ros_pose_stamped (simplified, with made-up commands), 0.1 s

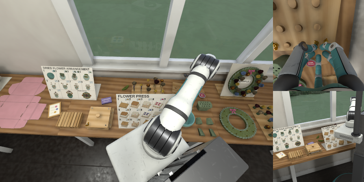R 312 -632 72, 2 -1 -100, -18 -98 0, 23, tips 0 -19 147, 18 -6 146, 12 16 147, -11 16 146, -18 -6 146. Base. Camera 3 144 943, 49 -30 -82, -52 -86 0
pose: {position: {x: 0.3118, y: -0.6321, z: 0.0718}, orientation: {x: 0.996, y: -0.088, z: 0.008, w: 0.003}}
gripper: {position: 0.0228}
thumb: {thumb_x: 0.0000, thumb_y: -0.0190, thumb_z: 0.1469}
index: {index_x: 0.0185, index_y: -0.0059, index_z: 0.1465}
middle: {middle_x: 0.0117, middle_y: 0.0160, middle_z: 0.1470}
ring: {ring_x: -0.0113, ring_y: 0.0157, ring_z: 0.1465}
little: {little_x: -0.0180, little_y: -0.0061, little_z: 0.1462}
base: {forward: 0.0000, left: 0.0000, turn_left: 0.000}

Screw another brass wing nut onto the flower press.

pose: {position: {x: 0.2997, y: -0.6384, z: 0.0535}, orientation: {x: 0.997, y: -0.074, z: 0.003, w: -0.003}}
thumb: {thumb_x: 0.0000, thumb_y: -0.0191, thumb_z: 0.1470}
index: {index_x: 0.0189, index_y: -0.0054, index_z: 0.1465}
middle: {middle_x: 0.0118, middle_y: 0.0160, middle_z: 0.1469}
ring: {ring_x: -0.0115, ring_y: 0.0157, ring_z: 0.1464}
little: {little_x: -0.0183, little_y: -0.0069, little_z: 0.1466}
base: {forward: 0.0001, left: 0.0001, turn_left: 0.000}
